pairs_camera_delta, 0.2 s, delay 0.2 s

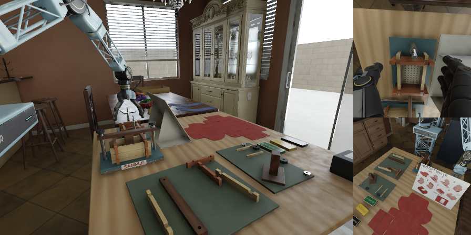R -319 -11 1181, 4 95 30, 92 -15 36, 152, tips 0 -88 176, 30 85 178, 0 88 178, -30 85 178. Base. Camera 439, -4 -96 -29

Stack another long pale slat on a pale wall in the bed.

position x=+0 y=-18 z=-8 grip=-16 thumb thumb_x=+0 thumb_y=+10 thumb_z=+0 index index_x=+0 index_y=-9 index_z=+0 middle middle_x=+0 middle_y=-9 middle_z=+0 ring ring_x=+0 ring_y=-8 ring_z=+0 | base forward=+0 left=+0 turn_left=+0.0
